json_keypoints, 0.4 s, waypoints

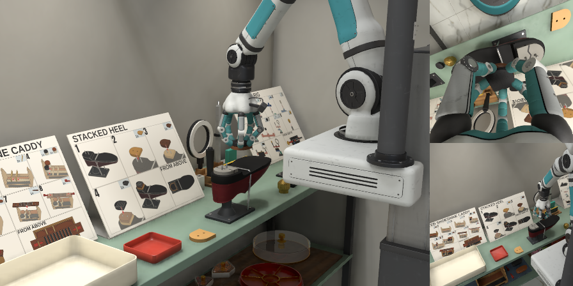R 477 -103 216, 1 0 -100, 95 30 1, 42, tips 0 -28 144, 26 -9 145, 16 24 145, -15 27 145, -30 -9 146. Camera -387 1242 601, 56 -79 -24, -81 -58 0
{"arm": {"points": [476.7, -103.5, 336.0, 447.8, -112.2, 215.8, 507.2, -93.7, 216.3], "thumb": [0.0, -28.3, 144.3], "index": [26.1, -9.4, 144.8], "middle": [15.8, 23.6, 144.6], "ring": [-15.0, 26.8, 144.7], "little": [-29.6, -9.4, 146.1]}}

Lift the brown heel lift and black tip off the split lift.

{"arm": {"points": [475.5, -175.7, 313.9, 453.4, -183.0, 193.8, 498.7, -168.9, 194.0], "thumb": [0.0, -0.7, 127.7], "index": [-11.1, 3.4, 116.5], "middle": [-7.4, -10.0, 116.5], "ring": [6.5, -8.8, 116.7], "little": [11.3, 3.8, 116.1]}}
